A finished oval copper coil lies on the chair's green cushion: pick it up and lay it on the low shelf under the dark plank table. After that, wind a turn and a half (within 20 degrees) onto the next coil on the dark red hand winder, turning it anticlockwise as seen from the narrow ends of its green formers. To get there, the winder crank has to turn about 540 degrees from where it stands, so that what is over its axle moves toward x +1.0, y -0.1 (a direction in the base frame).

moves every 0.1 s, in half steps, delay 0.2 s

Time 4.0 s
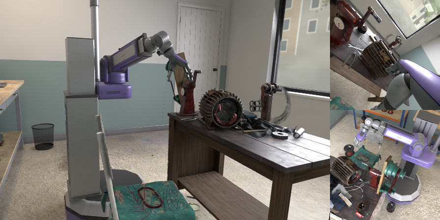C511 R519521574501598482596504527093t515490622i521603619m504605623r487605619l472601598e478476592

R446552416502498500500
R444552416502498500500
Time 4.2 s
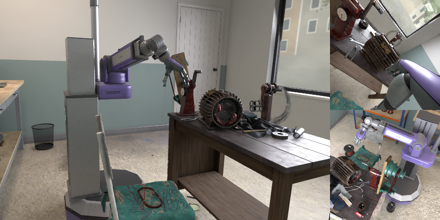C511 R513526566502598482596503527093t515490622i521603619m504605623r487605619l472601598e473481584

R444550418502496500500
R442550419504496502500
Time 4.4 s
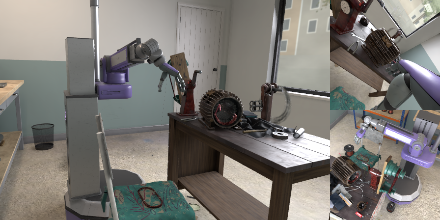C511 R507532557503599483596502528093t515490622i521603619m504605623r487605619l472601598e469485576

R442550417506494502500
R446546422506494502500
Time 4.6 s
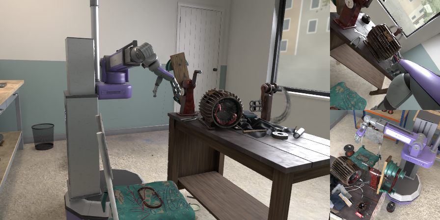C511 R501538548503599485595502530093t515490622i521603619m504605623r487605619l472601598e464490567

R453540432504496502500
R464530448504496502500
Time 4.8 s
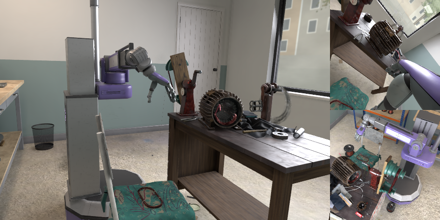C511 R495543540503599487595501532093t515490622i521603619m504605623r487605619l472601598e460494557

R474520465
R485510483
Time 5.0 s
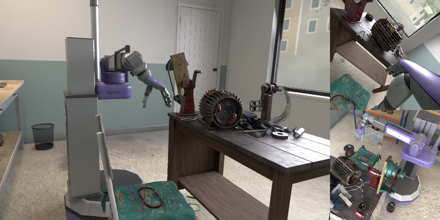C511 R491546534503599489594501534093t515490622i521603619m504605623r487605619l472601598e457497550

hold
hold
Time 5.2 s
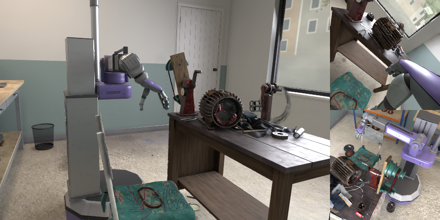C511 R489548531503599490594501534093t515490622i521603619m504605623r487605619l472601598e455498548

hold
hold
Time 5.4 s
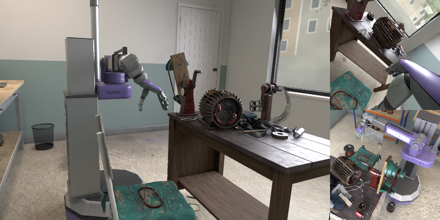C511 R489548531503599489594501534093t515490622i521603619m504605623r487605619l472601598e455498548

hold
R502498504
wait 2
